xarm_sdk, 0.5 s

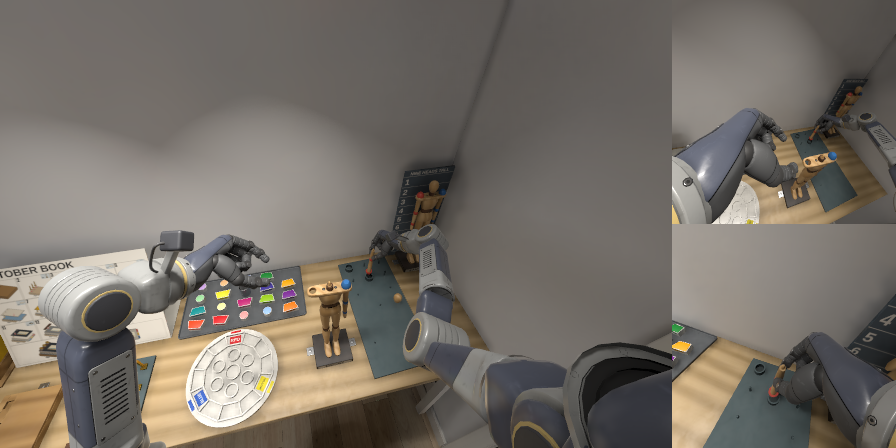R 651 -266 946, 4 46 -89, 100 0 4, 2, tips 16 34 123, 17 57 125, 7 45 63, -10 43 55, -22 42 51. L 429 51 1243, 0 -71 -70, -100 0 0, 23, tips 15 -20 124, 15 -74 126, 6 -43 74, -10 -40 66, -22 -39 59. Base. Camera 115 -18 1633, 71 -16 -69, -21 -98 0
right.set_servo_cartesian([651.0, -266.2, 946.2, 177.3, -27.2, 91.5])
right.set_gripper_position(17)
right.move_thumb(15.6, 34.2, 123.5)
right.move_index(16.7, 57.5, 125.1)
right.move_middle(6.8, 44.6, 63.0)
right.move_ring(-9.9, 43.3, 55.5)
right.move_little(-21.7, 41.8, 51.0)
left.set_servo_cartesian([429.4, 51.2, 1242.8, 179.9, -45.3, -90.0])
left.set_gripper_position(206)
left.move_thumb(14.8, -20.1, 124.1)
left.move_index(15.2, -73.5, 125.6)
left.move_middle(5.9, -43.2, 74.1)
left.move_ring(-9.6, -40.3, 66.2)
left.move_little(-21.7, -38.9, 59.2)
base.move(0.0, 0.0, 0.0)

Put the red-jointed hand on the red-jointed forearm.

right.set_servo_cartesian([652.6, -267.4, 930.6, 178.5, -24.9, 90.5])
right.set_gripper_position(0)
right.move_thumb(16.6, 45.0, 119.8)
right.move_index(17.8, 46.9, 121.4)
right.move_middle(6.8, 44.1, 63.2)
right.move_ring(-10.3, 42.8, 55.6)
right.move_little(-20.8, 41.4, 51.0)
left.move_thumb(14.8, -19.5, 124.4)
left.move_index(15.1, -73.0, 125.6)
left.move_middle(5.8, -43.4, 74.4)
left.move_ring(-9.6, -40.3, 66.3)
left.move_little(-21.5, -38.9, 58.9)
base.move(0.2, 0.0, 0.0)
